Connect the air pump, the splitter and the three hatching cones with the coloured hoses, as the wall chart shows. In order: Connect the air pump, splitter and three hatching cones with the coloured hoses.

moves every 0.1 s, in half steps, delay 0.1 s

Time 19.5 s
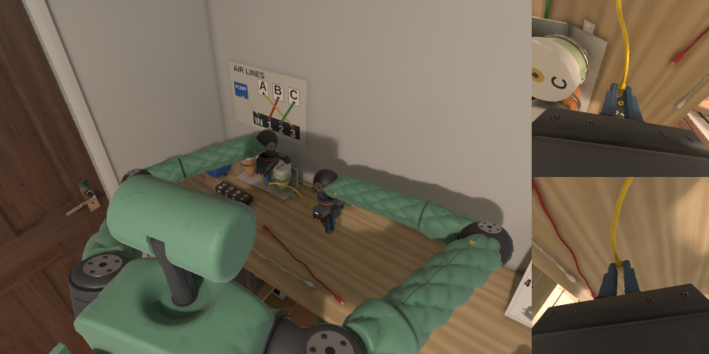C538 R541750488507599492578500563013e621678399 L485744555498600501453500412013e373692494

R403484580535506528500 L446480542487466461500
R401488581535506528500 L446482542488466459500
R404492578534504525500 L449488541492468460500
R406494579534504525500e457546534 L449490541494466460500
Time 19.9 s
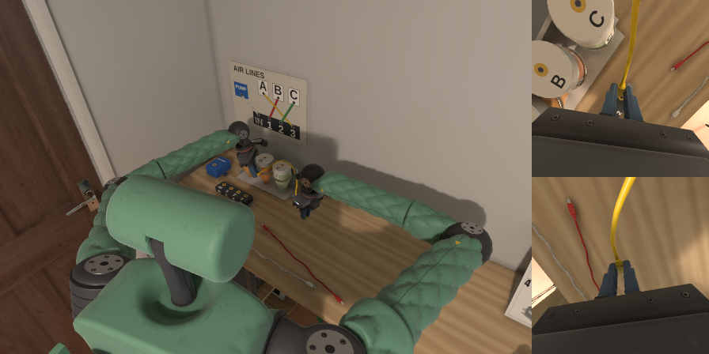C538 R519746506487598516580500560013e614685406 L473739564528596493477500403013e358697489

R407496582536506526500e452550536 L449492541495466459500
R410498581537506524500e448556534 L452494540499466459500
R412500580537506524500e442564533 L453496541502466458500
R414500581537504524500e438568531 L453498541505466457500
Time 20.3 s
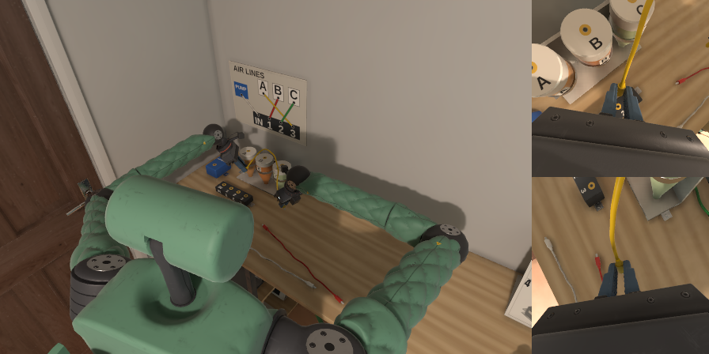C538 R499746524472587540582500557013e605694413 L462738573555583501502500400013e344703481

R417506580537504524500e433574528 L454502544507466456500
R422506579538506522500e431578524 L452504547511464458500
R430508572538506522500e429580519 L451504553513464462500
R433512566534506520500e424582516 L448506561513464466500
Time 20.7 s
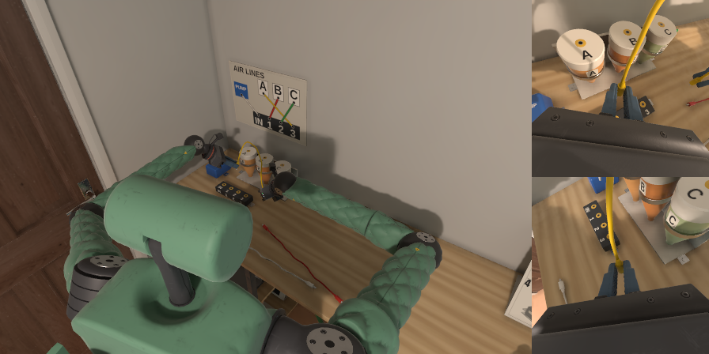C538 R481747541460569561584500555013e593707418 L452739583576562521527500404013e333710471

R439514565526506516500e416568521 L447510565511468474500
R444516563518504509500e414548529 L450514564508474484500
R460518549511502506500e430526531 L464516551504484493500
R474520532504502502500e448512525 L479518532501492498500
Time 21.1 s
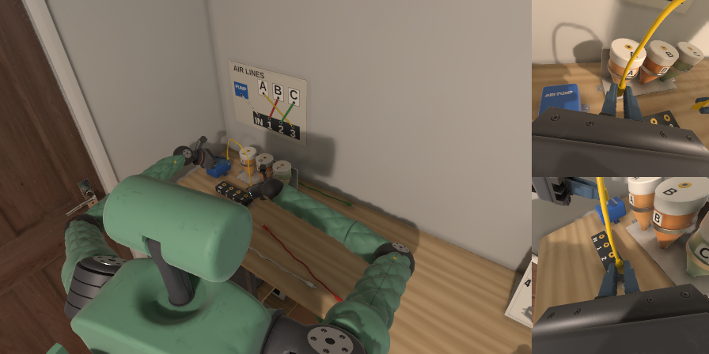C538 R468750556456551573586500552013e578720422 L440742597579545543548500412013e329717466

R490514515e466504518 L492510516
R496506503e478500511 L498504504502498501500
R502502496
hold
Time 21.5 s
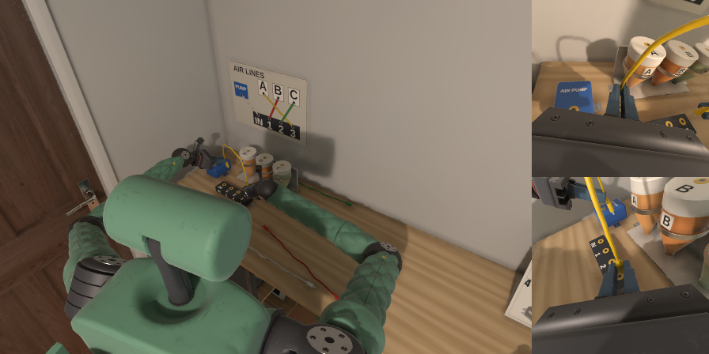C538 R464753561456550575586500551013e573722424 L437745603577544546551500414004e331719466

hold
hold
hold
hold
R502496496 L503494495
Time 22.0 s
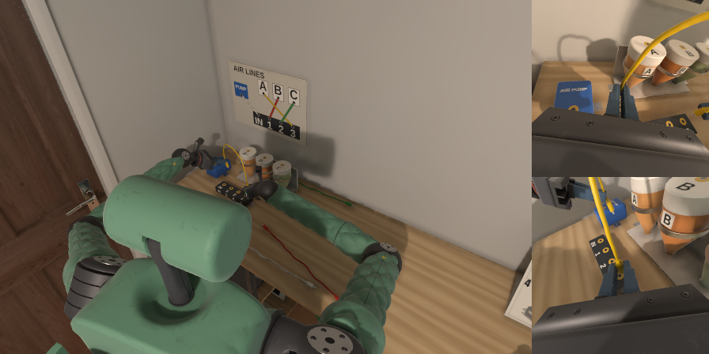C538 R464754561456550575586500551013e573722424 L437745602577544546551500414004e331719466

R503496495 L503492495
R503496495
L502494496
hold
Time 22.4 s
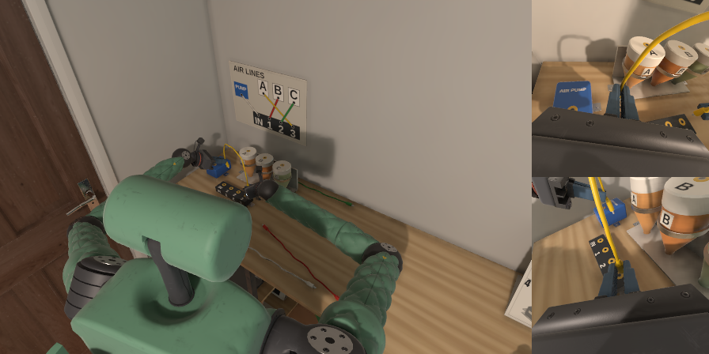C538 R465754561456550575586500551013e573723424 L437745602577544546551500414004e331718466

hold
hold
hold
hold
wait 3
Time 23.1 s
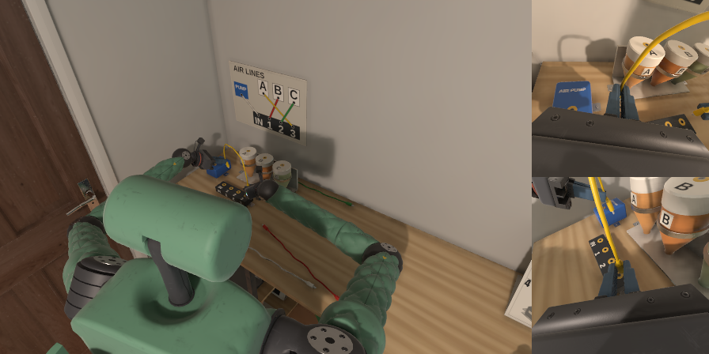C538 R465754561456550575586500551013e573723424 L437745602577544546551500414004e331718466

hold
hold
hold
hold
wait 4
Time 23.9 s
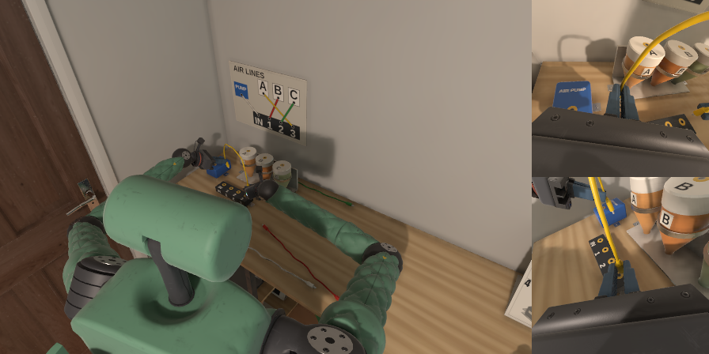C538 R465754561456550575586500551013e573723424 L437745602577544546551500414004e331718466

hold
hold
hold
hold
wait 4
